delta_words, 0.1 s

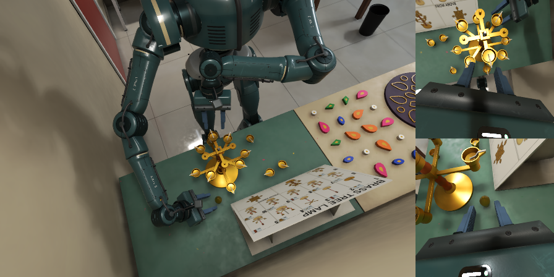R -70 853 160, 63 71 32, 45 0 -89, 43. L -38 653 377, -1 93 -38, -100 0 4, 45. Base. Camera 913, -8 89 45, 100 9 0

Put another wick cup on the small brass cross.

R right 0 L right 10 down 18 away 20 cw 1 open 6 B500500500
